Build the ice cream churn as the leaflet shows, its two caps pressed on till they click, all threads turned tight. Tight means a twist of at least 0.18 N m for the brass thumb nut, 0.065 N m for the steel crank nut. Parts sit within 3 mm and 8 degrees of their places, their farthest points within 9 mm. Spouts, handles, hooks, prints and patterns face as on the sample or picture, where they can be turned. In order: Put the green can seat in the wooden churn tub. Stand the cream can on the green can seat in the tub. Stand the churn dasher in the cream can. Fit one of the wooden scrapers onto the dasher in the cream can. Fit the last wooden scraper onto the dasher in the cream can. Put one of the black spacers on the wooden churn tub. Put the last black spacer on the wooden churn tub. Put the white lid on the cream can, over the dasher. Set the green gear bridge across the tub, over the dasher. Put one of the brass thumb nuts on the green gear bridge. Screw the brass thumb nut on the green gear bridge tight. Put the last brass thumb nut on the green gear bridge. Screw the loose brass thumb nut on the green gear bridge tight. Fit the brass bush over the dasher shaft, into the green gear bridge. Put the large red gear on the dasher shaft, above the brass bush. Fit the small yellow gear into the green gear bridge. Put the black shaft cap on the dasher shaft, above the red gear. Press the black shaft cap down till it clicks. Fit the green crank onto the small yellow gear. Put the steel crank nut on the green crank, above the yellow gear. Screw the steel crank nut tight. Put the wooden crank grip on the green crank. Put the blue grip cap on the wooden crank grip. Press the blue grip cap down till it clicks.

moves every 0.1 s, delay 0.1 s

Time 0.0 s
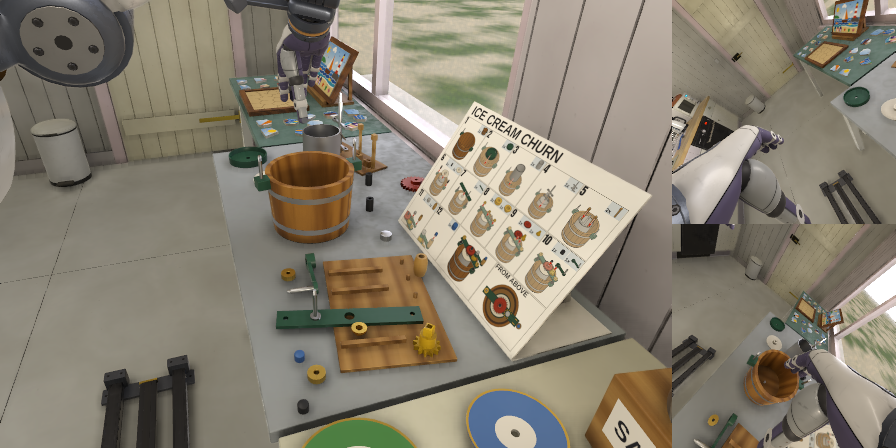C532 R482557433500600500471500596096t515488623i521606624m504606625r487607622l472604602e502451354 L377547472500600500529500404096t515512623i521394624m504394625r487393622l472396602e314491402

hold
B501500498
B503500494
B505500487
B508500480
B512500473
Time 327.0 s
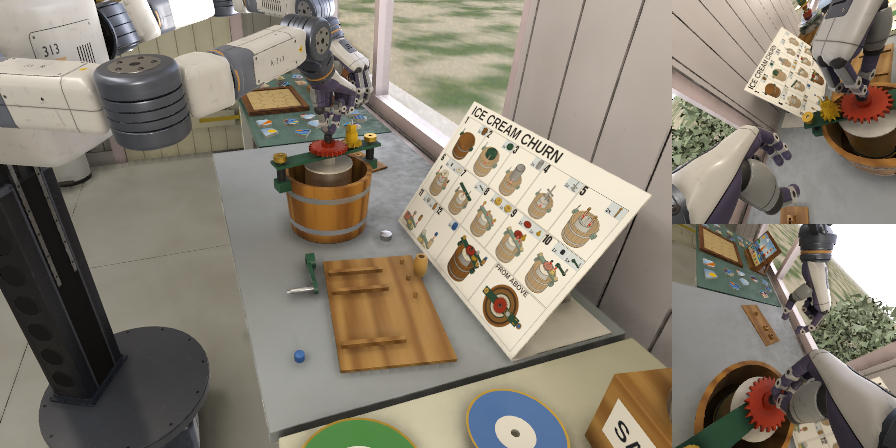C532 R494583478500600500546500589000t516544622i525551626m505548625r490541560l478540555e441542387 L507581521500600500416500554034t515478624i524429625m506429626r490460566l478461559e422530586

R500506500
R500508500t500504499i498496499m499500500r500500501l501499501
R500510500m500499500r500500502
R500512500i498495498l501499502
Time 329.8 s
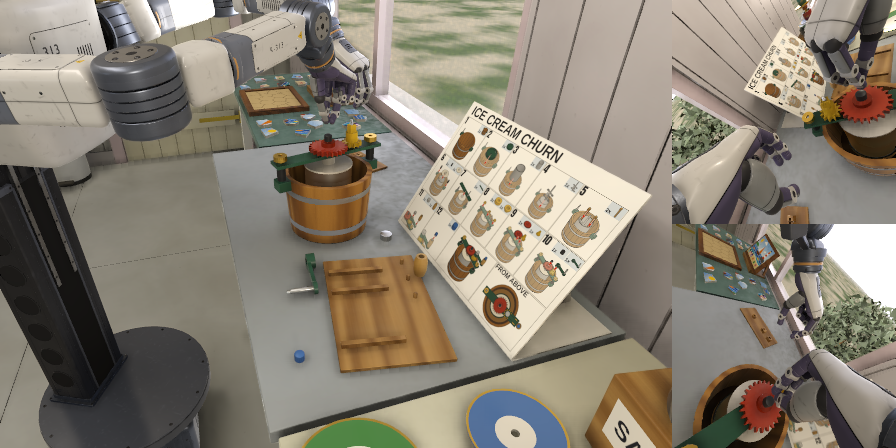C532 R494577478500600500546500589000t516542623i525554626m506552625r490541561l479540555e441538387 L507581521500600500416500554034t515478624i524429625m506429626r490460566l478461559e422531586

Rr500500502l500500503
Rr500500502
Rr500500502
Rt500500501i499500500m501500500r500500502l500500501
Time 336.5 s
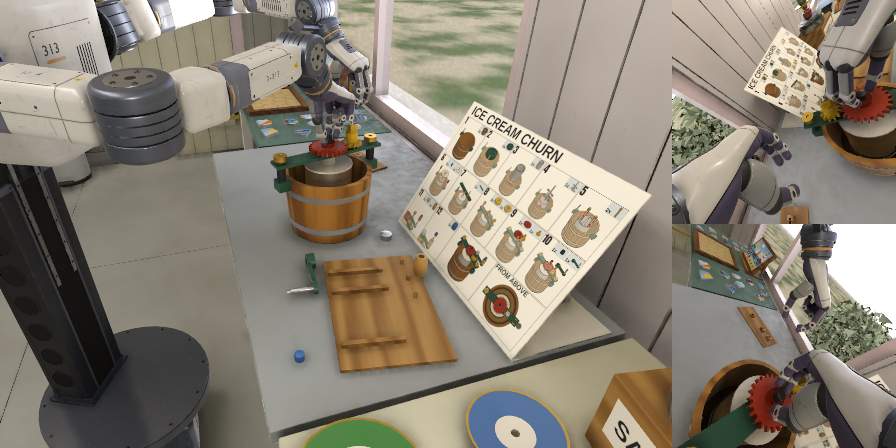C532 R495587477504600506546492588024t514528625i524566625m506566626r490541561l478540556e440544383 L507581521500600500416500554034t515478624i524429625m506429626r490460566l478461559e422530586

R500497500t501501500r500500502l500500502
R500493500r500500502l500500502
R500486500r500500502
R500479500
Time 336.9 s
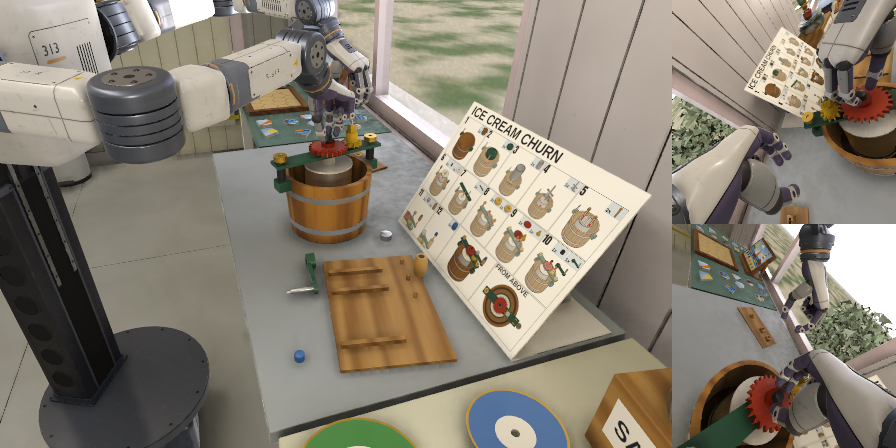C532 R495585477504600506546492588022t515528624i524565625m506565625r490542564l478539559e440544383 L507581521500600500416500554034t515478624i524429625m506429626r490460566l478461559e422530586

R500479500r500499501
R500487500
hold
hold
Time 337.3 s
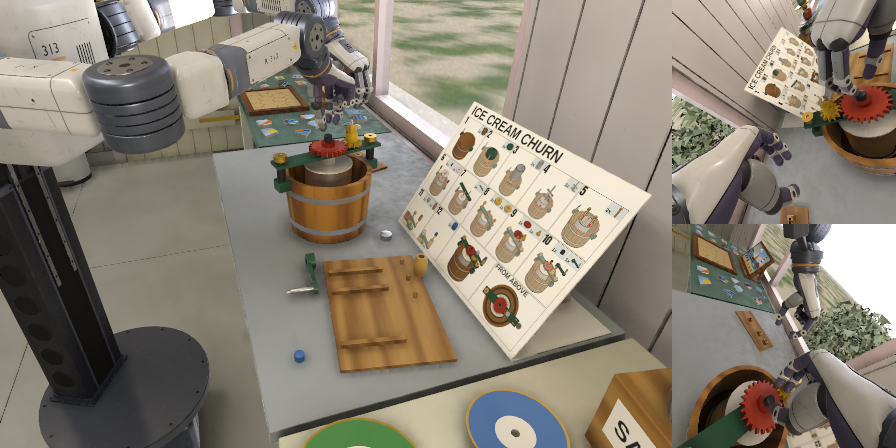C532 R494579477504600506546492588022t515528624i524565625m506565625r490541566l478539560e440541383 L507581521500600500416500554034t515478624i524429625m506429626r490460566l478461559e422530586

hold
Rt504502500i500505501m501501501
Rt527513498i502523501m501514504r500499507l500500501
Rt546532486i503551492m500538504r499507532l500500514
Rt545548469i502561480m499566491r494547553l493522540
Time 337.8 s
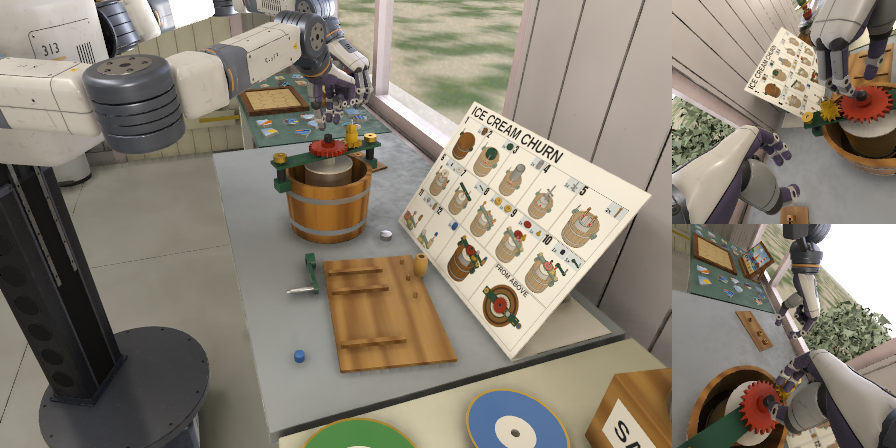C532 R495579477504600506546492588028t533535624i525581626m507574628r490539571l478539561e440541383 L507581521500600500416500554034t515478624i524429625m506429626r490460566l478461559e422530586

Rt520556458i500547476m498565478r494592532l483565536
Rt495546463i499524483r494590500l479576511
Rt488526479i500509492l487555488
Rt492508495i499500501m499503498l497518491
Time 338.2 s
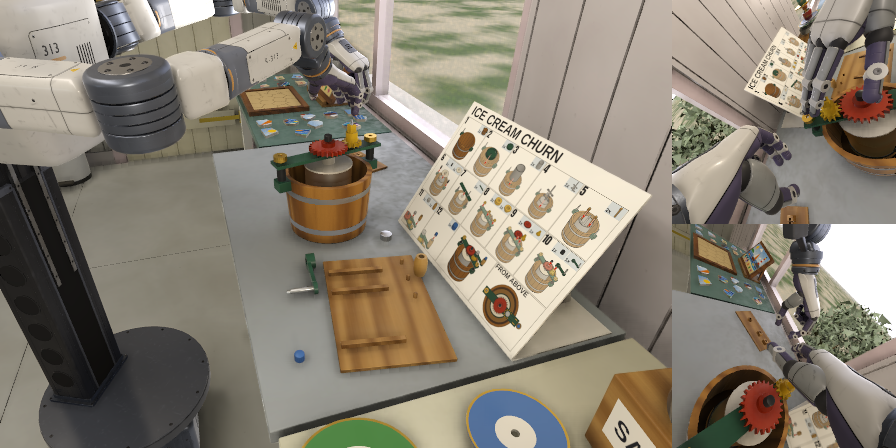C532 R495579477504600506546492588029t564598578i526638603m505646609r483632609l460607598e440541383 L507581521500600500416500554034t515478624i524429625m506429626r490460566l478461559e422530586

Rt498493506i494478517m499483510r500494504l500503498
Rt494479513i490445527m499430514r502454517l503482511
Rt483465511i493424519m501404481r506413497l511441506
Rt471457501i498434505m502424455r507417459l516429480
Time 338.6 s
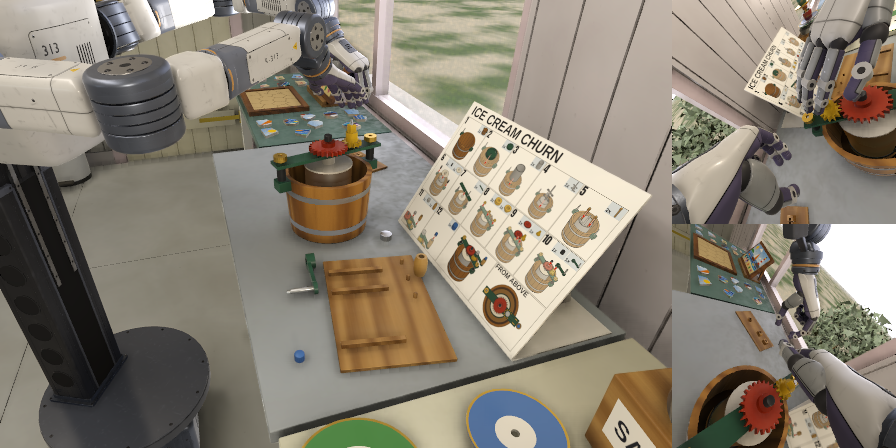C532 R495579477504600506546492588000t555588586i518602625m504598625r484607619l461604600e440541383 L507581521500600500416500554034t515478624i524429625m506429626r490460566l478461559e422530586

Rt472464493i500463497m502468459r504453451l513449458
Rt481479494i500489497m501494483r502488470l509482463
Rt490489496i500497499m501499493
Rt496496498i501496499m500500495r500500494l501500495
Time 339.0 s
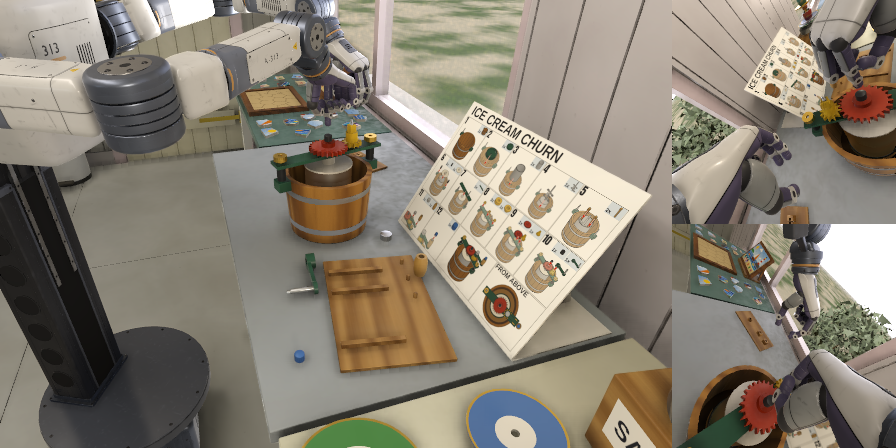C532 R495579477504600506546492588000t526549583i517550625m506544579r490540572l477539565e440541383 L507581521500600500416500554034t515478624i524429625m506429626r490460566l478461559e422530586

R501502501498500501500t498497498i500498499m500500496
R501505501494499503500
R502507501493499504500
R501507501
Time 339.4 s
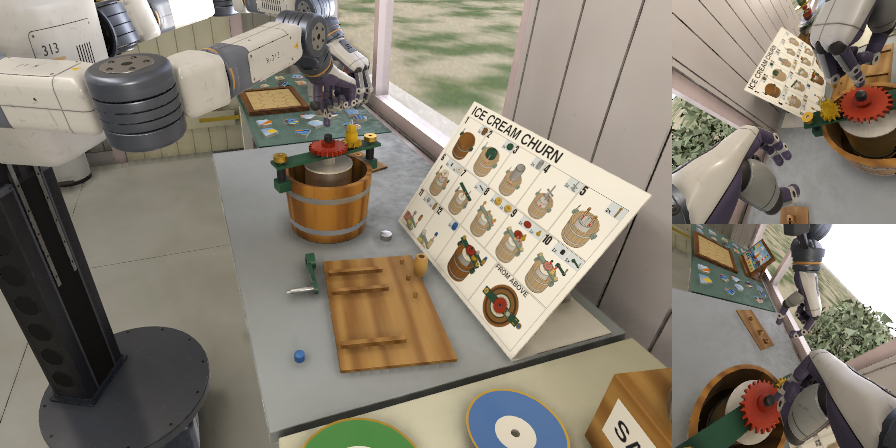C532 R495580477502600502546497589000t522544580i518546624m506544574r490540566l478539560e441540386 L507581521500600500416500554034t515478624i524429625m506429626r490460566l478461559e422530586

R501507500
R500506499
R500505499i500502501
R500504500
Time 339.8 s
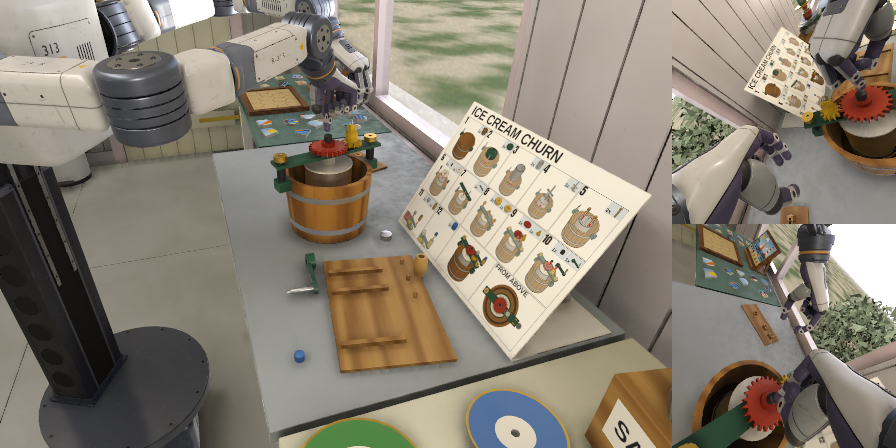C532 R495583477500600500546500589000t521544580i518545624m506544574r490540566l478539560e441541387 L507581521500600500416500554034t515478624i524429625m506429626r490460566l478461559e422530586

R500504501
R500503501
R500504500i499502501
hold
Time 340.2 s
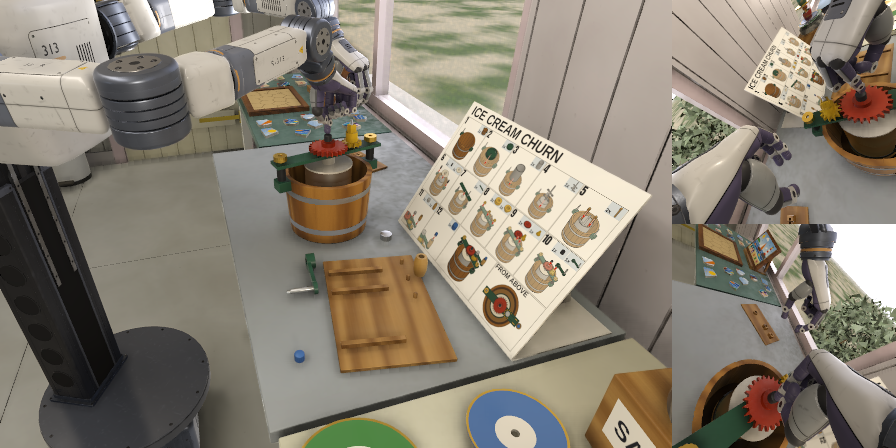C532 R495583477501600500546500589000t521544580i518546624m506544574r490540566l478539560e441541387 L506581521500600500416500554034t515478624i524429625m506429626r490460566l478461559e422530586

Ri499503501
hold
Ri499504501
hold
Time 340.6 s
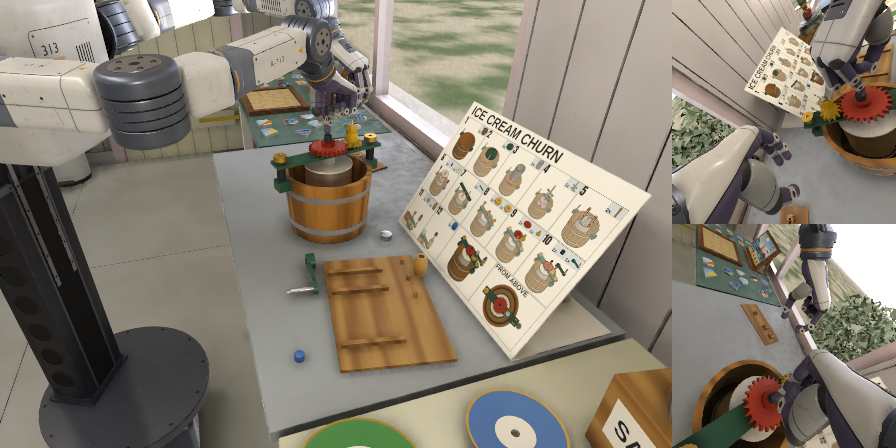C532 R495583477501600500546500589000t521544580i517546624m506544574r490540566l478539560e441541387 L506581521500600500416500554034t515478624i524429625m506429626r490460566l478461559e422530586

R500505499i499504501
R500505500
R500506500
R500507500i499505502
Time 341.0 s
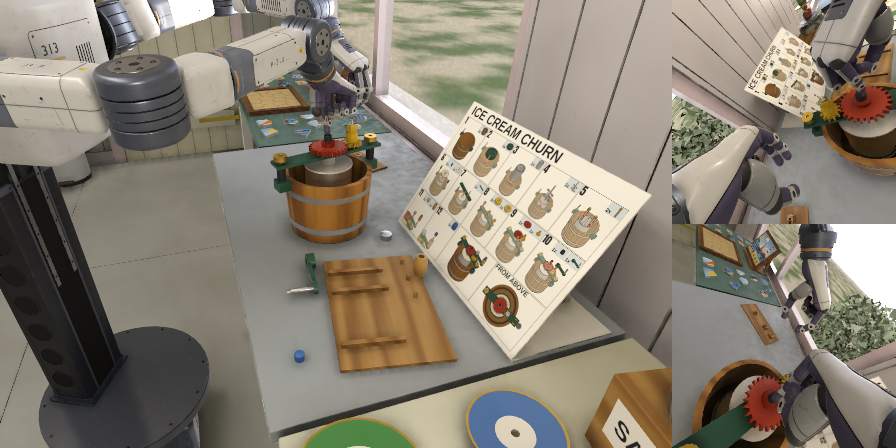C532 R495583477501600500546499589000t521544580i518545624m506544574r490540566l478539560e441541387 L506581521500600500416500554034t515478624i524429625m506429626r490460566l478461559e422530586

hold
Ri499506502
R500508499499500501500i499507502
hold
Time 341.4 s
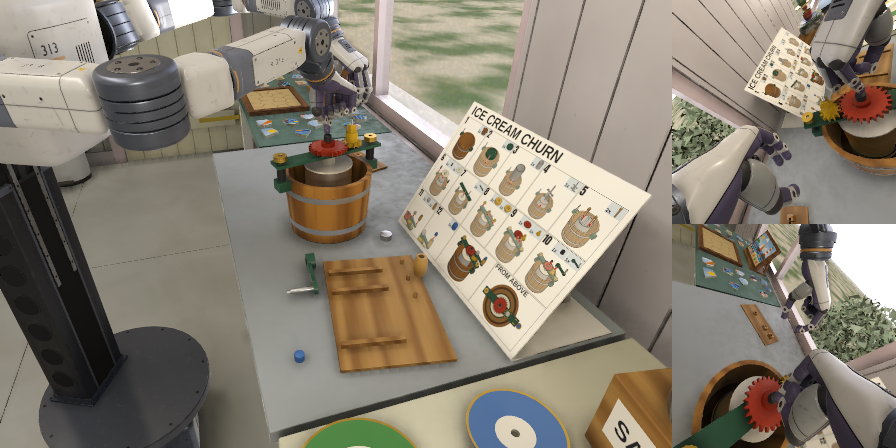C532 R495583477501600500546499589000t521544580i518546624m506544574r490540566l478539560e441541387 L506581521500600500416500554034t515478624i524429625m506429626r490460566l478461559e422530586

hold
R501509499i498507502
R501510499
R501511499i498508502
R501512498
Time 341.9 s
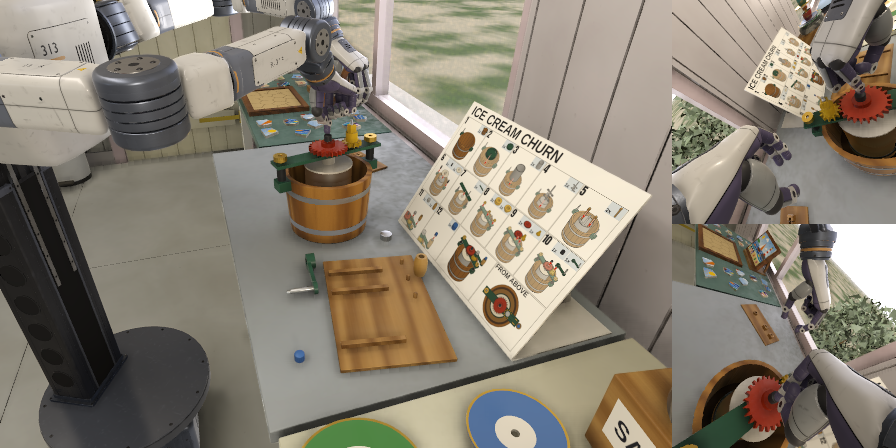C532 R495583477501600500546499589000t521544580i517546624m506544574r490540566l478539560e441542387 L506581521500600500416500554034t515478624i524429625m506429626r490460566l478461559e422530586

R501512498i498509502
hold
hold
hold
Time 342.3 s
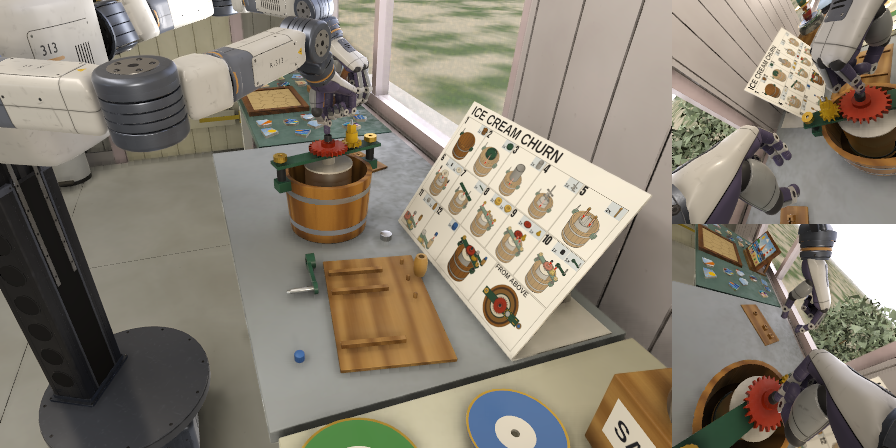C532 R495584477501600501546499589000t521544580i518546624m506544574r490540566l478539560e441542387 L506581521500600500416500554034t515478624i524429625m506429626r490460566l478461559e422530586

R501512497i498510503
hold
Ri498510503
Ri498510502
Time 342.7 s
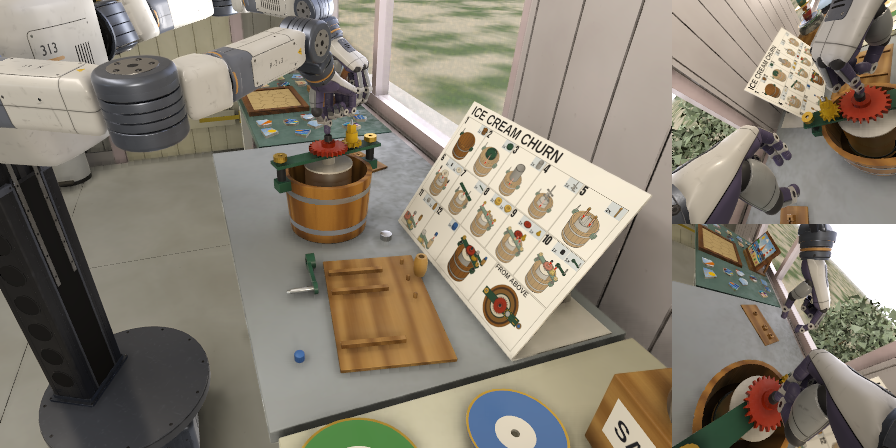C532 R495583477501600501546499589000t521544580i517547624m506544574r490540566l478539560e441542386 L506581521500600500416500554034t515478624i524429625m506429626r490460566l478461559e422530586

R502513497
hold
Ri498510503
Ri498511503
